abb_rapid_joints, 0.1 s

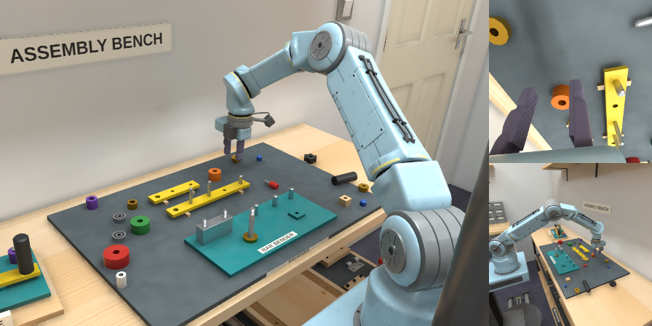R joints 28 54 23 73 -41 67 -109, 667 -173 78, 0 0 -100, -100 0 0, 37. Torso joints 496. Base. Camera -161 614 622, 64 -63 -44, -68 -73 5
MoveAbsJ [28.2,54.2,23.4,73.3,-40.6,66.6,-109.4], vmax, fine, tool0;
g_MoveTo 37.3;
Set_torso [496.5];
Set_base [0.0,0.0,0.0];

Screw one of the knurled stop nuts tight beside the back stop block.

MoveAbsJ [27.9,60.4,22.3,60.2,-42.2,74.2,-116.4], vmax, fine, tool0;
Set_base [0.0,0.2,0.0];
